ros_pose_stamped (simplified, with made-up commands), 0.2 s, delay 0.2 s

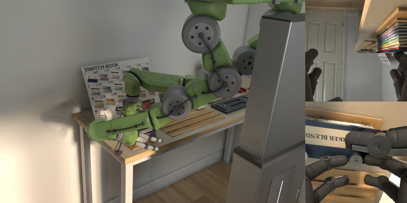R 448 217 50, 7 1 -100, -20 98 0, 23, tips 18 -20 131, 18 20 131, -18 20 130, -18 -20 130. L 320 213 76, 6 -91 -41, 100 6 0, 126, tips 18 72 147, 18 -72 147, -18 -71 147, -18 71 147. Base. Camera -591 863 711, 74 -55 -39, -58 -82 4
right_pose: {position: {x: 0.4482, y: 0.2168, z: 0.0499}, orientation: {x: -0.101, y: 0.994, z: 0.003, w: 0.033}}
right_gripper: {position: 0.0234}
right_thumb: {thumb_x: 0.0181, thumb_y: -0.0197, thumb_z: 0.1309}
right_index: {index_x: 0.0184, index_y: 0.0197, index_z: 0.1306}
right_middle: {middle_x: -0.0184, middle_y: 0.0199, middle_z: 0.1305}
right_ring: {ring_x: -0.0184, ring_y: -0.0195, ring_z: 0.1304}
left_pose: {position: {x: 0.3201, y: 0.2130, z: 0.0755}, orientation: {x: 0.575, y: 0.611, z: -0.371, w: 0.398}}
left_gripper: {position: 0.1261}
left_thumb: {thumb_x: 0.0178, thumb_y: 0.0718, thumb_z: 0.1466}
left_index: {index_x: 0.0184, index_y: -0.0718, index_z: 0.1468}
left_middle: {middle_x: -0.0184, middle_y: -0.0711, middle_z: 0.1467}
left_ring: {ring_x: -0.0184, ring_y: 0.0713, ring_z: 0.1469}
base: {forward: 0.0000, left: 0.0000, turn_left: 0.000}

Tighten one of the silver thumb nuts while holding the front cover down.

right_pose: {position: {x: 0.4492, y: 0.2177, z: 0.0500}, orientation: {x: -0.101, y: 0.994, z: 0.003, w: 0.033}}
right_gripper: {position: 0.0138}
right_thumb: {thumb_x: 0.0181, thumb_y: -0.0147, thumb_z: 0.1309}
right_index: {index_x: 0.0184, index_y: 0.0144, index_z: 0.1306}
right_middle: {middle_x: -0.0184, middle_y: 0.0149, middle_z: 0.1305}
right_ring: {ring_x: -0.0184, ring_y: -0.0145, ring_z: 0.1304}
left_pose: {position: {x: 0.3199, y: 0.2130, z: 0.0738}, orientation: {x: 0.574, y: 0.612, z: -0.372, w: 0.397}}
left_thumb: {thumb_x: 0.0184, thumb_y: 0.0717, thumb_z: 0.1467}
left_index: {index_x: 0.0184, index_y: -0.0717, index_z: 0.1469}
left_middle: {middle_x: -0.0184, middle_y: -0.0708, middle_z: 0.1468}
left_ring: {ring_x: -0.0184, ring_y: 0.0712, ring_z: 0.1470}
